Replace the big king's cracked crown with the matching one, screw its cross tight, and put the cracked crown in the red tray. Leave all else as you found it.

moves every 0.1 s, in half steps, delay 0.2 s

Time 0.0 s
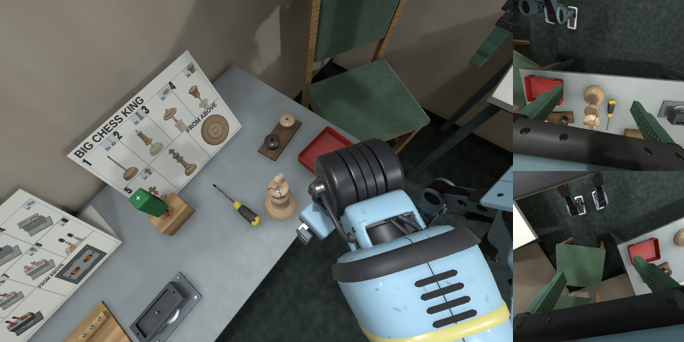C567 R601597345502600498421500438110e645568402 L521621274500600501424501436110e550572202

hold
R500492500e492506499 L500494500
R502476498e483508496 L500476500e504476498
R502460498502500502500e481500492 L500458500502500502500e506462495
R502450498e485488488 L502450500e504456496
R502448498e491480487 L502450498e498458496
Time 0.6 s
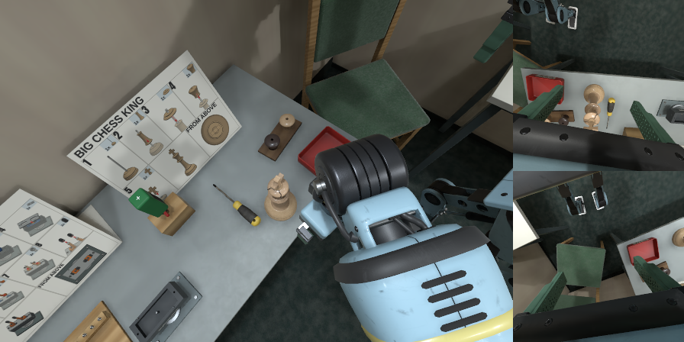C567 R601593344501600499421500438110e644569401 L521617274500600501424501436110e550570202

R500460500e497478490 L500458500e492462499
R496476502e506478495 L498474502e488468499
R496498504498500498500e506492501 L498496502498500498500e488484501
L498504502
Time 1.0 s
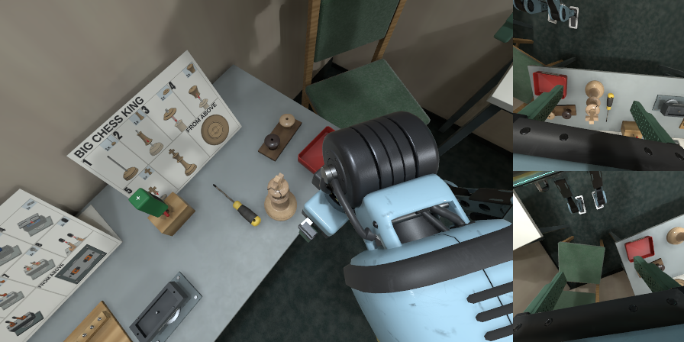C567 R602583344501600499421500438110e641565399 L522608273499600502424501436110e550561201

R498504502
hold
hold
hold
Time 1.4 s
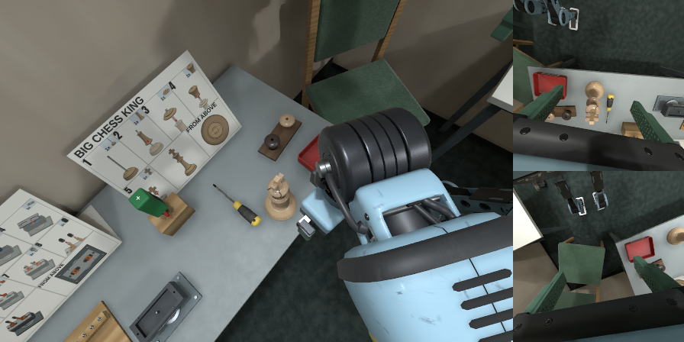C567 R601583345502600498421500438110e642564399 L521608274500600501424501435110e549559201

B501503501
B501507503
B502513505
B503518506
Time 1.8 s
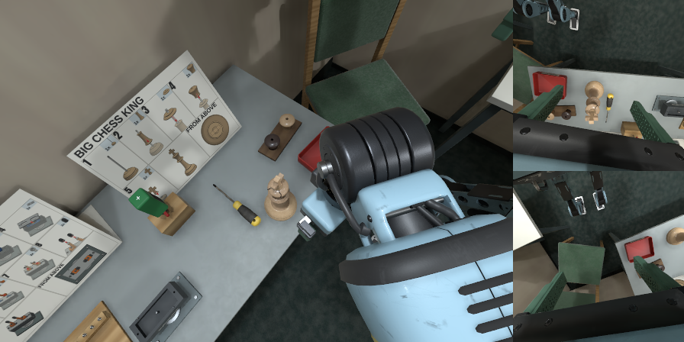C567 R601583344501600498422500438110e642564399 L521607274500600501424501435110e548559201

B504522507
B504526509
R500500500 B505529511
L500500498 B505532512
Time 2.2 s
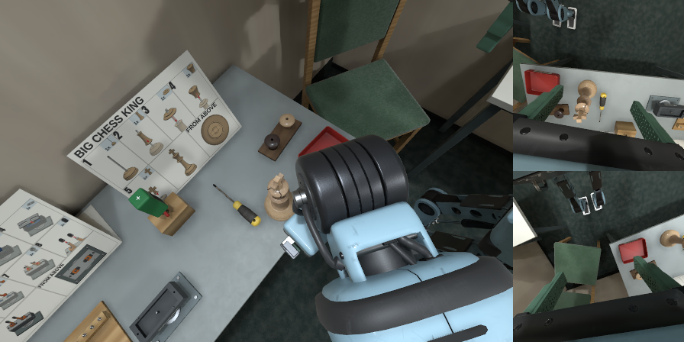C567 R592583339501600498423500436110e634564395 L514608266500600501425501434110e544559195

B506534512
B506537513
B506537514
B506537514
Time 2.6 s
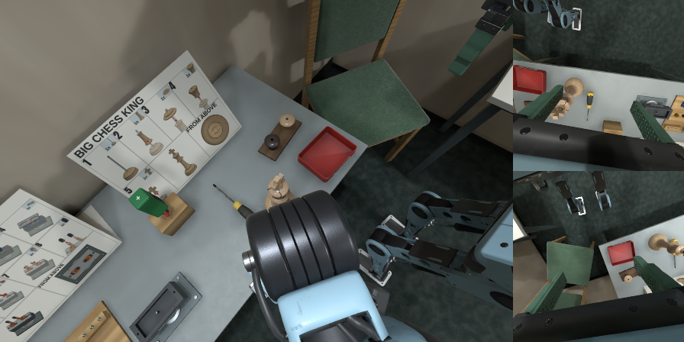C567 R578583329501600499425500434110e619564387 L503607254500600501427501431110e536559184

B506537513
B506536512
B506534512
B505532512
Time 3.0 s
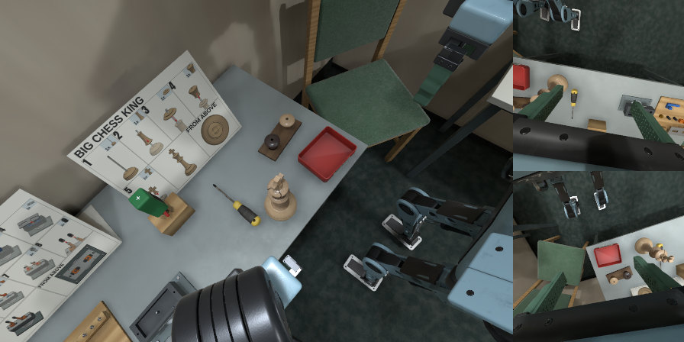C567 R563583317502600499428500431110e601564376 L491608239500600501430501428110e526559171

B504528511
B504524509
B504521507
B503517506
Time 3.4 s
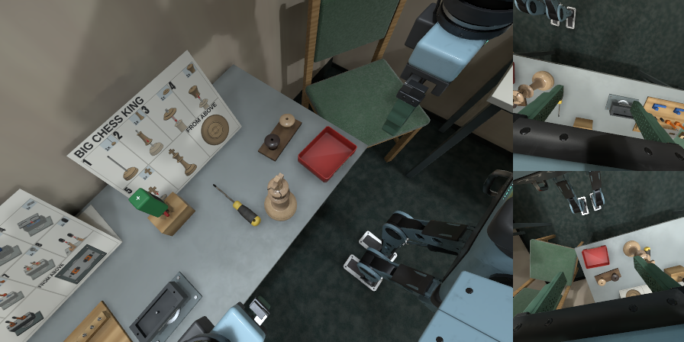C567 R550583306502600499430500428110e586564367 L481608226500600501433501426110e519559159

B502512504
B501506502
hold
hold
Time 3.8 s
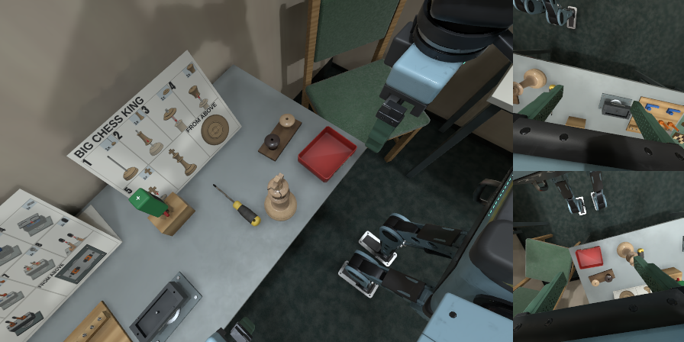C567 R544583301502600499431500427110e578564362 L476608220500600501434501425110e514559152

hold
hold
hold
hold
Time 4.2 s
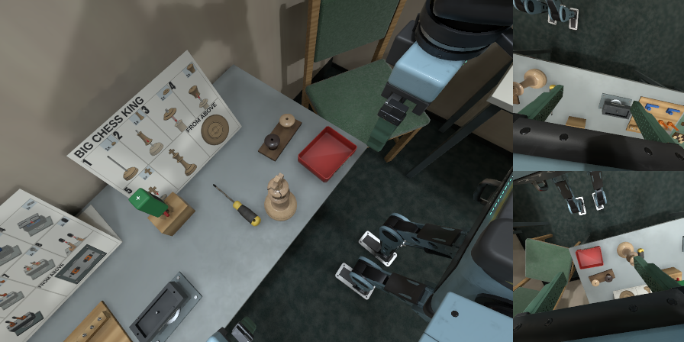C567 R545583302502600499431500427110e578564361 L477607220500600501434501425110e514559152

hold
R500516514502496504466e511498513 L507504523500508500460
R497534526503490508500e525498529 L513510547500516500460
R496544537503486508500e536494538 L517516563500522500462e455502535
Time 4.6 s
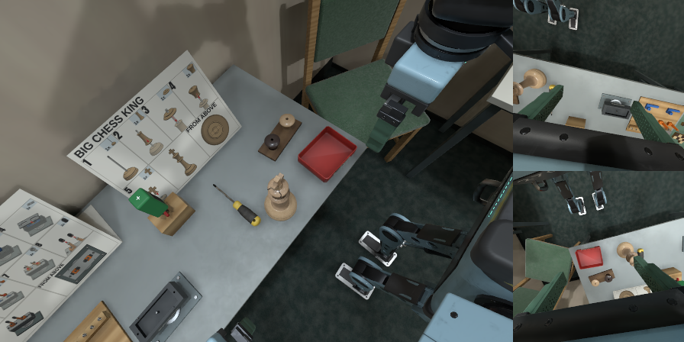C567 R545583302501600499432500427110e578564361 L477607220500600501434501425110e514559152

R496548539505484510500e540490540 L517516569500522500500e465470544
R498546540505484512500e544486537 L520514570500524500500e472448553
R497558547505482512500e551492541 L524518578500528500500e473438567
R494566553507480513500 L526522590500532500500
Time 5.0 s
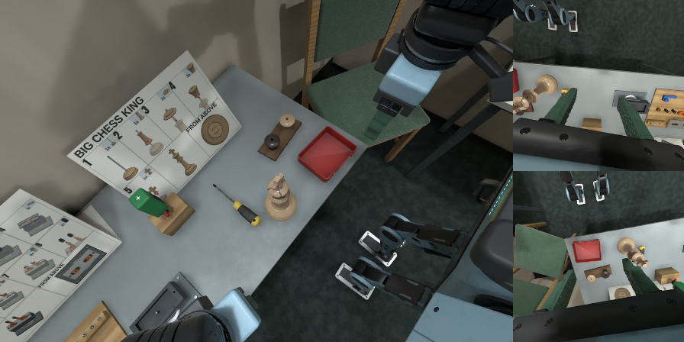C567 R544592308496600502438499421076e584563369 L480610232500600501424500435068e506558159

R494570559508478515500e541536544 L527522600500534500500
R494576561508478515500e543552548 L529524605500536500500
R493578563508476517500e549556547 L530524607502536500500
R494576561508476515500e551556543 L529524605502536500500
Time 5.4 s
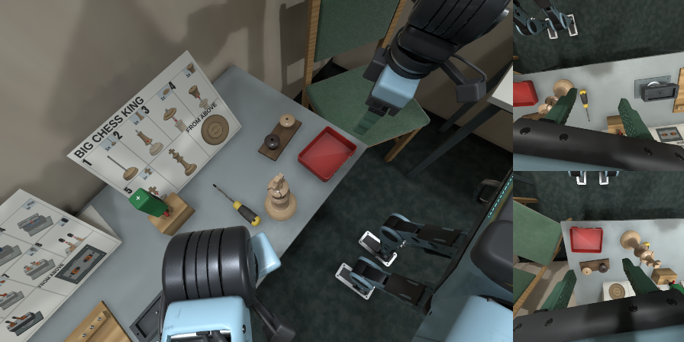C567 R543607321484599506453498412076e594566378 L486615253500600499410500456068e500544177

R494572557508476515500e552558537 L529524605502538500500e461504609
R496566553508480515500e550562531 L530524607500538500500e451532602
R495552543507484511500 L527526606502536500500e452548600
R497538528505488508500 L527524600502534500500e462552595
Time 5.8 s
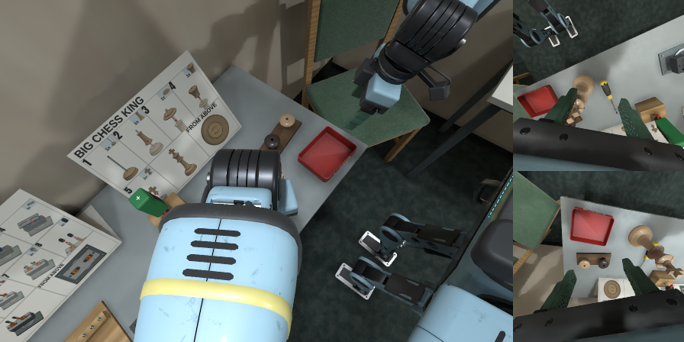C567 R542622332474596507468498405076e605578387 L492620273500600499402500479068e493538201

R498518514 L523518580502528500500e472546575
R499506506500498502500 L516512557500522500500e480540554
L508506533502542500500e479546526
L503504512500572498500e481542506
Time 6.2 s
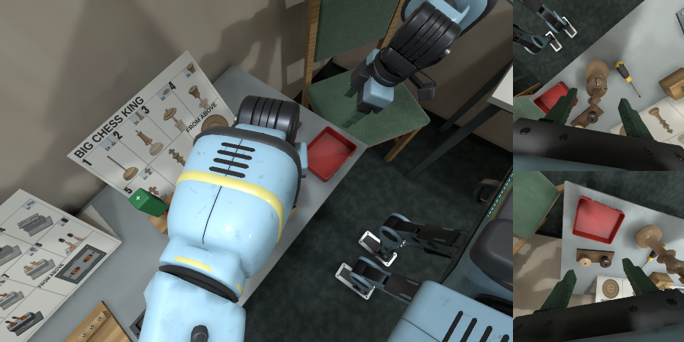C567 R541631339467594508477500403076e612586390 L498625293500600499400500503068e485548221

R500498498 L498500502500590500500e487526495
L500500500500594500500
L502500500500594498500
R500500500 L500498502500594498500e492520497
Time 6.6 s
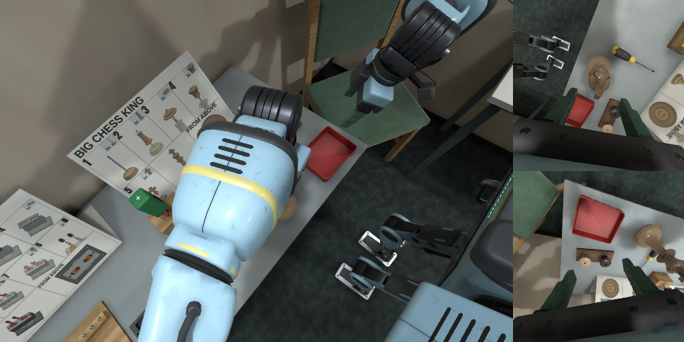C567 R541631339467594508477500403076e612586391 L498625298500600500412500547068e481556225

L500500500500594500500
L500502500500594500500
L500500500500592500500
L500500500500592498500e494516499
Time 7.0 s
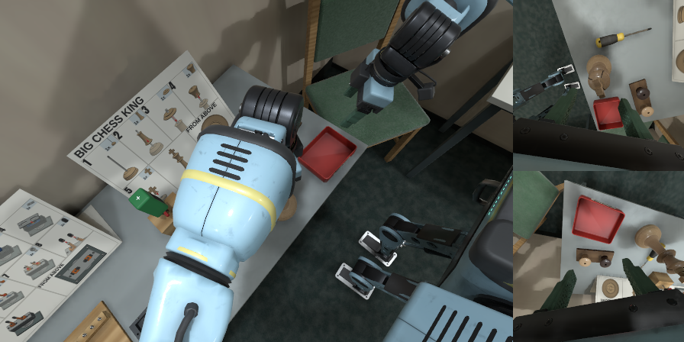C567 R541631339467594508477500403076e612586391 L499625298500600500472500596068e480560224

L500500500500594498500
L500500500500592500500
L500500500500564500500
L500500500500526500500
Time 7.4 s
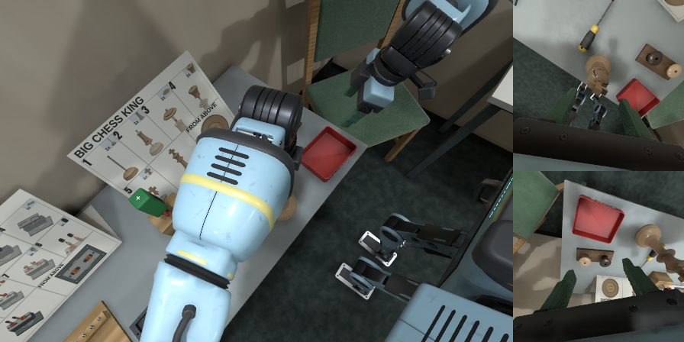C567 R541630339467594508477500403076e612585390 L498625297500600500539500592068e479562224

hold
hold
L498516498500498500486
L496534498500496500500
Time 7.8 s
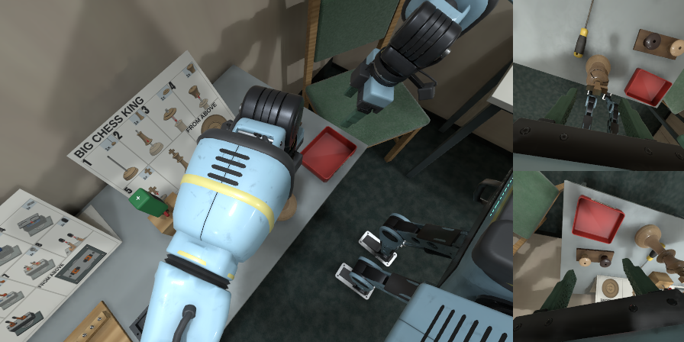C567 R541631339467594508477500403076e612586390 L498625297500600500557500582068e479563224

L496544498
L498544500
L498540498
L500532500
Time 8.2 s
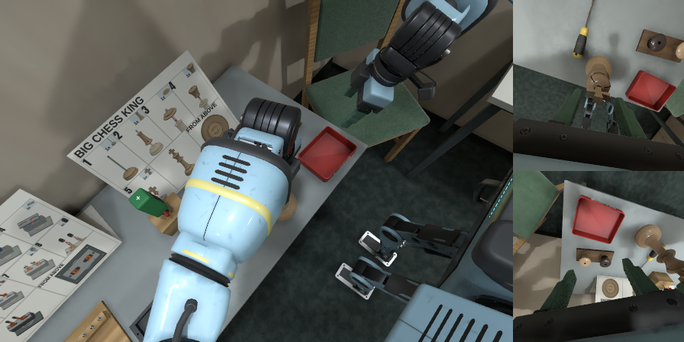C567 R541631339467594508477500403076e612586391 L498632297500600500555500583054e478565224

L500518500
hold
hold
L500500500500500500470
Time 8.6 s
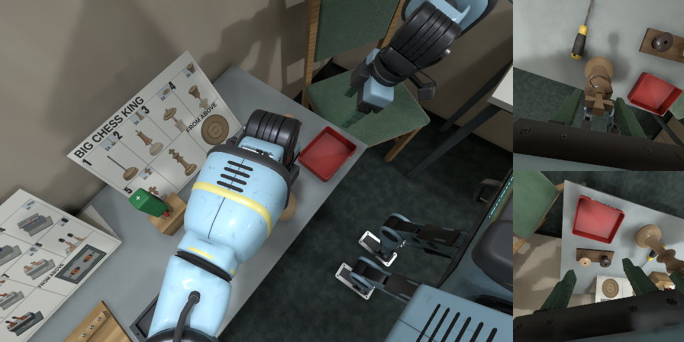C567 R541631339467594508477500403076e612586391 L497638297500600500555500583054e477568225

hold
hold
hold
hold
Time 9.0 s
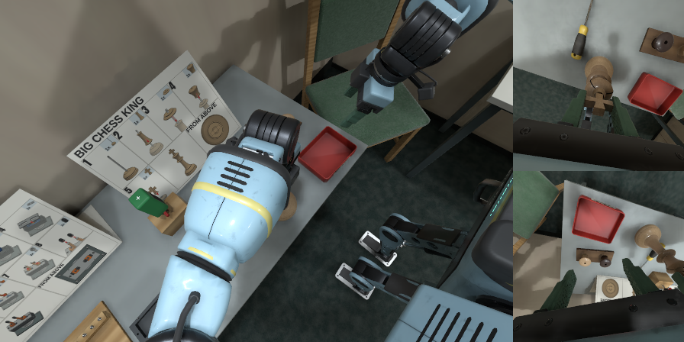C567 R541631339467594508477500403076e612585391 L497638297500600500555500583039e477568225

hold
L500500500500454500500
L500500500500408500500e502492502
L500500500500388502500
L500500500500386502500e502492502
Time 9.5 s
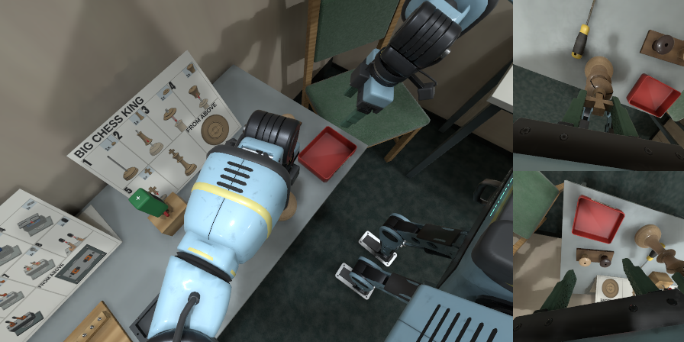C567 R541631339467594508477500403076e612586391 L497638297500600500544500590039e477567225

L500500500500386502500
L500500500500388502500
L500500498500388502500
L500500498500386502500e504488502
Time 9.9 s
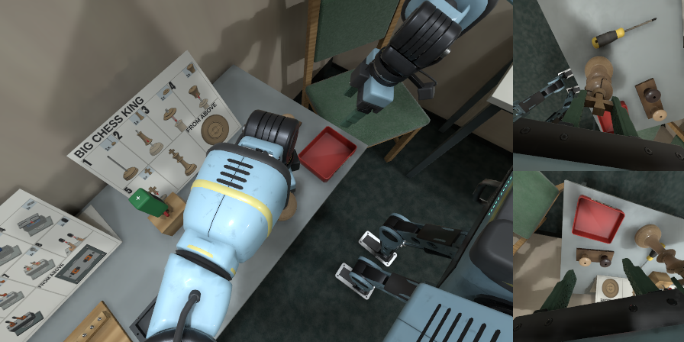C567 R541631339467594508477500403076e612586391 L497638297501600500463500593039e478565225

L500500498498388502500
L500500498498388502500
L500500498498386504500e504486504
L500500496498386504500
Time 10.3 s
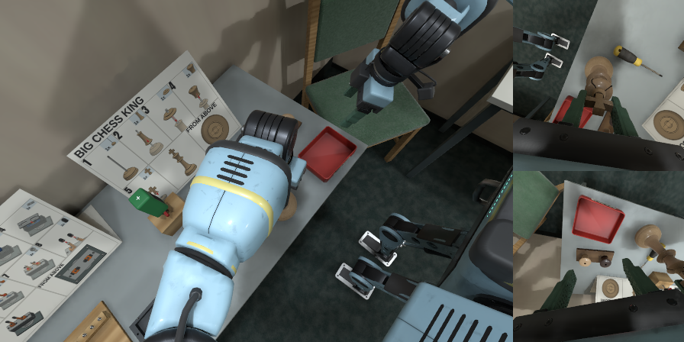C567 R541631339467594508477500403076e612586391 L498638297501600500411501545039e479562226

L498500496498388502500
L500500498498392502500e507484505
L500500498498414504500e500500502
L500500498498440502500e496512502
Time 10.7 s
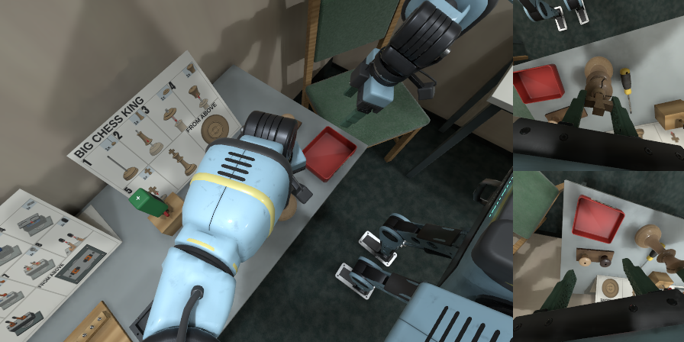C567 R541631339467594508477500403076e612585390 L497638297501600501407501464039e480559226

L500500498498466502500
L500500498498484502514
L500500498498494502512
hold
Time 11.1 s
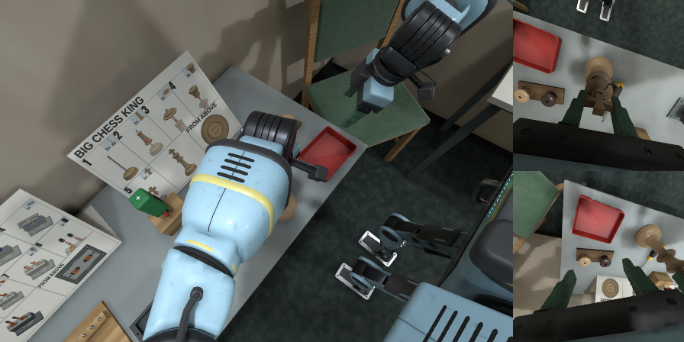C567 R541630339467594508477500403076e612586391 L497638297501600501442501418039e480560226

hold
L500500500498508500500
L500500500500544500500
L500500502500582500500
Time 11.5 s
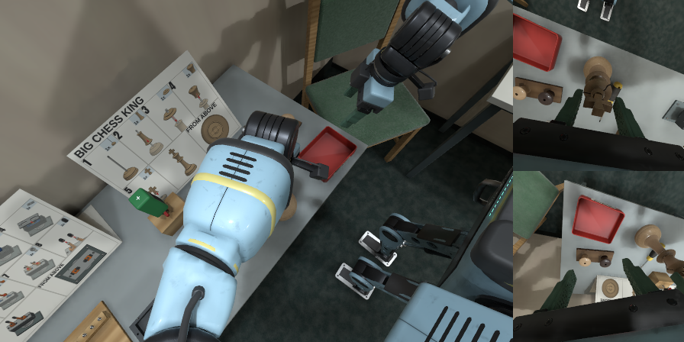C567 R541631339467594508477500403076e612586391 L497638297500600500445500417051e480560226

L500500500500602500500e494518499
L502500500498606498500
L500500500498604498500
L500500502500604500500e494512497
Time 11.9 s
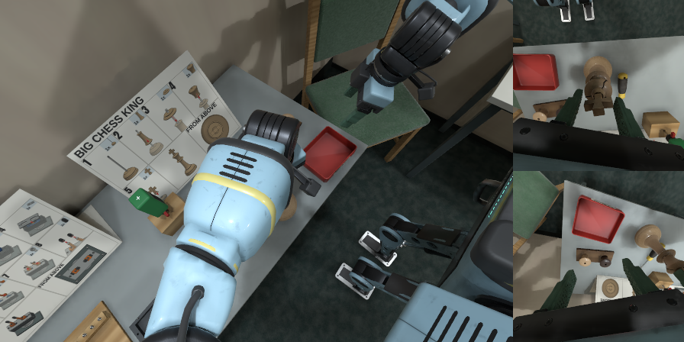C567 R541631339467594508477500403076e612586391 L497638297500600500411500455051e479561226

L500500500500606500500
L500500500500606498500e496516496
L500498500500604498500
L500502500500606500500e496514496
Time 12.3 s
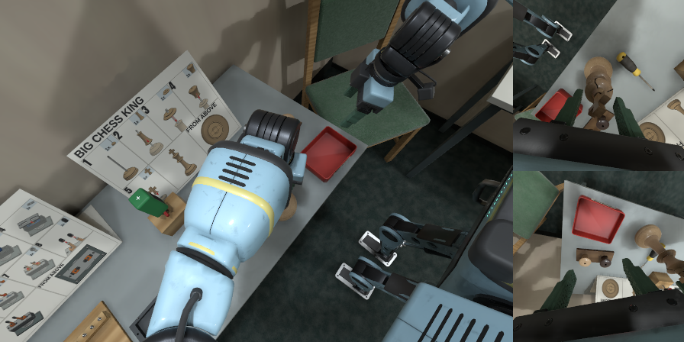C567 R541631339467594508477500403076e612586391 L498638297500600500405500531051e478564226

L500502500500608500500
L502500502500606500500
L500498500500604500500e498512502
L500500500498606498500
